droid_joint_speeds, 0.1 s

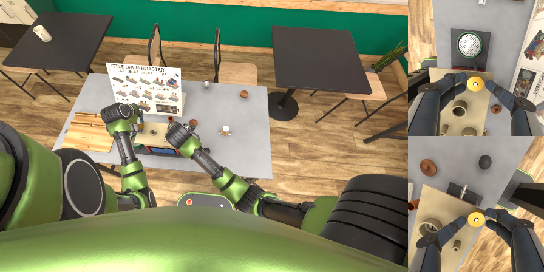R joints -54 6 99 -16 -69 -155, 388 154 179, 0 0 -100, -87 -50 0, 33, tips 0 -26 146, 12 25 147, -12 24 147. L joints 25 -5 112 17 -71 154, 463 369 179, 0 0 -100, 100 0 0, 33, tips 0 26 145, 12 -24 147, -12 -25 146. Torso joints 782. Base. Camera 92 7 957, 40 4 -91, 10 -100 0

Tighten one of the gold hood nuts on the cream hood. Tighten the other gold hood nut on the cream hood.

[0.00, 0.00, 0.00, 0.00, 0.00, 0.00, 0.82, 0.000, 0.021, 0.000, 0.000, 0.000, 0.000, 0.000, -0.009, 0.000, -0.02, 0.02, -0.02, -0.01, 0.01, 0.02, 0.81, 0.000, 0.000, 0.000, 0.000, 0.000, 0.000, 0.000, 0.000, 0.000, 0.000, 0.000, 0.000, 0.00]
